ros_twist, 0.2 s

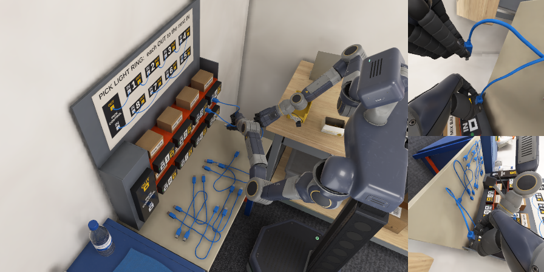R 451 -250 131, 68 -20 -71, 28 96 -1, 3, tips 15 34 124, 17 59 126, 7 45 63, -10 43 56, -22 42 51. L 567 -196 98, 70 1 -71, 0 100 1, 3, tips 14 -34 124, 15 -59 126, 7 -45 63, -10 -43 55, -22 -42 50. Base. Camera 193 839 1280, 30 -58 -76, -89 -46 1

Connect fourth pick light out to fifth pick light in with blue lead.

right_twist: {linear: {x: 0.134, y: -0.009, z: 0.155}, angular: {x: 0.00, y: 0.00, z: 0.29}}
right_gripper: {position: 0.000}
right_thumb: {thumb_x: 0.002, thumb_y: -0.010, thumb_z: 0.005}
right_index: {index_x: -0.003, index_y: 0.010, index_z: 0.005}
right_middle: {middle_x: 0.000, middle_y: 0.000, middle_z: 0.000}
right_ring: {ring_x: 0.000, ring_y: 0.000, ring_z: 0.000}
right_little: {little_x: 0.000, little_y: 0.000, little_z: 0.000}
left_twist: {linear: {x: 0.129, y: 0.016, z: 0.026}, angular: {x: -0.03, y: 0.00, z: 0.01}}
left_gripper: {position: 0.000}
left_thumb: {thumb_x: 0.000, thumb_y: 0.000, thumb_z: 0.000}
left_index: {index_x: 0.000, index_y: 0.000, index_z: 0.000}
left_middle: {middle_x: 0.000, middle_y: 0.000, middle_z: 0.000}
left_ring: {ring_x: 0.000, ring_y: 0.000, ring_z: 0.000}
left_little: {little_x: 0.000, little_y: 0.000, little_z: 0.000}
cmd_vel: {linear: {x: 0.000, y: 0.000}, angular: {z: 0.00}}
